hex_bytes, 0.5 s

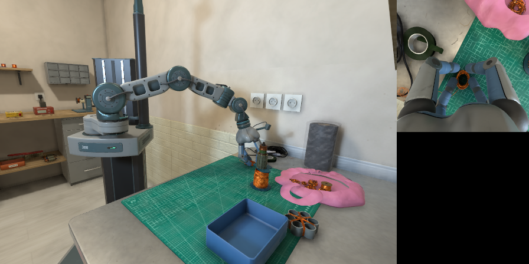R 262 325 831, 33 94 -10, -84 24 -49, 35, tips 0 -22 154, 21 0 153, 0 32 157, -32 0 157. Camera 356, 0 23 97, 100 -2 0

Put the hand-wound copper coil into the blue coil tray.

938A974CA7AD81E8DCC248007508539008008848008E688071B800883
